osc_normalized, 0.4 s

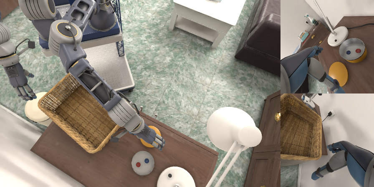R 574 -214 212, 0 0 -100, 100 0 0, 81, tips 13 -10 103, 18 89 104, 3 90 105, -11 90 102. L 897 173 113, 4 -2 -100, -69 -72 -2, 81, tips 13 31 89, 18 -110 89, 3 -111 90, -11 -111 87. Camera 966 108 828, -36 14 -92, 29 96 3

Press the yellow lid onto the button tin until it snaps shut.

[0.001, 0.000, -0.019, 0.000, 0.000, 0.000, -1.00, 0.000, 0.000, 0.000, 0.000, 0.000, 0.000, 0.000, 0.000, 0.000, 0.000, 0.000, 0.000, 0.000, 0.000, -0.020, 0.000, 0.000, 0.000, -1.00, 0.000, 0.000, 0.000, 0.000, 0.000, 0.000, 0.000, 0.000, 0.000, 0.000, 0.000, 0.000]
